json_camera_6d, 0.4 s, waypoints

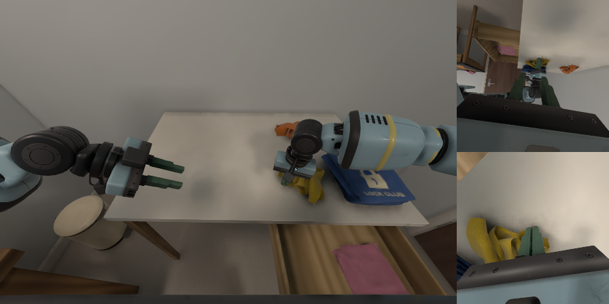R 201 105 538, 0 69 73, -94 -24 23, 2. L -120 59 359, 82 31 49, -7 -79 61, 31. Base. Head 0 46. Camera 1292, 0 -70 -72
{"right": {"position": [0.201, 0.105, 0.538], "rotation": [-0.332, 0.685, -0.648, -0.943, -0.239, 0.230], "gripper": 0.002}, "left": {"position": [-0.120, 0.059, 0.359], "rotation": [-0.571, 0.533, 0.624, -0.069, -0.789, 0.611], "gripper": 0.031}, "base": [0.000, 0.000, 0.000], "head": [0.000, 0.801]}

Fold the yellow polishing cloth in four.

{"right": {"position": [0.198, 0.099, 0.529], "rotation": [-0.332, 0.684, -0.650, -0.943, -0.239, 0.230], "gripper": 0.004}, "left": {"position": [-0.123, 0.057, 0.359], "rotation": [-0.548, 0.540, 0.638, -0.063, -0.788, 0.612], "gripper": 0.031}, "base": [0.000, 0.000, 0.000], "head": [-0.001, 0.801]}
